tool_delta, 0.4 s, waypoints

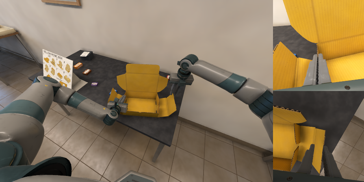R 262 553 511, -3 99 10, 99 4 -11, 23. L -98 642 549, 19 37 91, 98 -1 -21, 2. Base. Head 15 46. Camera 709, 0 72 69, 100 0 0

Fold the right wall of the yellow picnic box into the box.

R518578574510532501497 L493502502499498501498 B500500500 E499500
